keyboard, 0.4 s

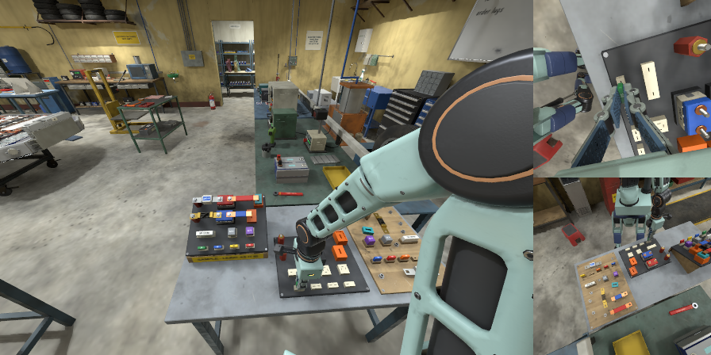R 114 634 272, 0 100 0, -6 0 100, 8. Base. Camera 691, 0 59 81, 100 0 0

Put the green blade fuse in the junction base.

> f4 x7
